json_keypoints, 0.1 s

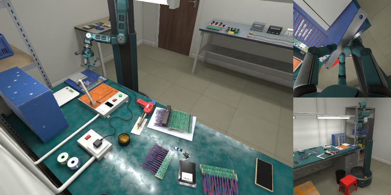R 84 -321 851, 0 0 -100, -86 51 0, 18, tips 0 -24 153, 12 7 149, -12 7 149. Base. Camera 1396 -67 1560, -74 14 -66, 19 98 0
{"arm": {"points": [84.8, -320.2, 970.7, 100.6, -330.4, 850.7, 68.3, -311.2, 850.7], "thumb": [0.0, -24.5, 152.6], "index": [11.5, 6.6, 148.9], "middle": [-11.7, 6.8, 148.9]}, "base": [0.0, 0.0, 0.000]}

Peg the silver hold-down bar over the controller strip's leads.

{"arm": {"points": [111.5, -330.2, 976.6, 123.0, -333.6, 856.7, 101.1, -326.7, 856.6], "thumb": [0.0, -7.4, 145.2], "index": [0.7, 0.8, 142.8], "middle": [-1.8, 0.8, 143.0]}, "base": [0.2, 0.0, 0.000]}
